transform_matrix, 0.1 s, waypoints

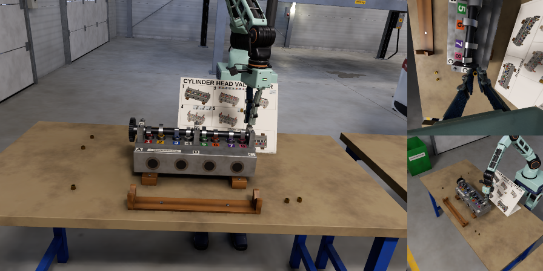R 530 -41 1004, 0 0 -100, -92 -39 0, 12. Base. Camera 1587 -289 1387, -92 8 -39, 5 100 7
matrix: 0.395 -0.919 0.000 0.530 -0.919 -0.395 -0.002 -0.041 0.002 0.001 -1.000 1.004; gripper: 0.012
base: 0.000 0.000 0.000

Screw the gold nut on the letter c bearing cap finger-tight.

matrix: -0.228 -0.974 -0.001 0.530 -0.974 0.228 0.000 -0.040 0.000 0.001 -1.000 1.005; gripper: 0.007
base: 0.000 0.001 0.000
